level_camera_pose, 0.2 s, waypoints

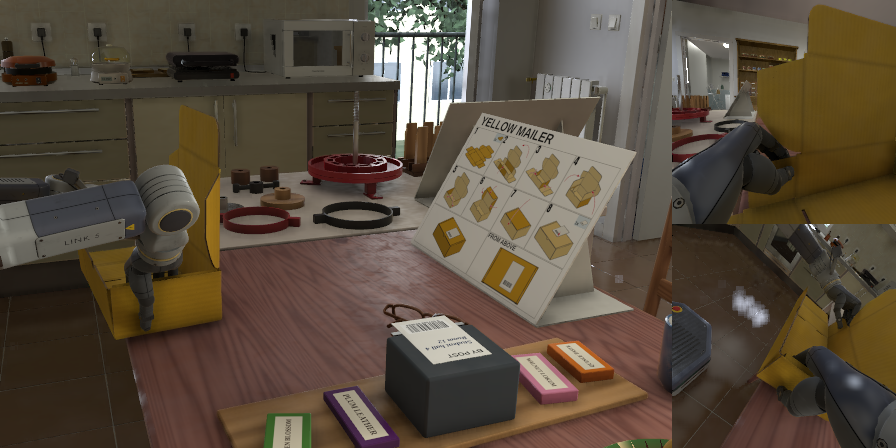R -270 445 940, 1 100 -3, -44 3 90, 4, tips 15 48 121, 21 67 125, 4 67 124, -12 68 121, -29 67 110. L -290 407 1233, 65 59 -48, -75 47 -46, 0, tips 16 -41 124, 20 -55 126, 5 -51 124, -12 -49 122, -27 -50 109. Base. Camera 1219, 0 30 96, 100 -1 0
R432611485501600497456503590004t500500500i500500500m500500500r500500500l500500500 L428602558565559452425547454000t500500500i500500500m500500500r500500500l500500500 B500500500

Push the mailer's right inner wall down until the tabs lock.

R432611486502600497456504589001t502509496i500494499m500496500r500498500l500498500 L428602559566559453425547454000t493476488i499524488m500507497l500499500
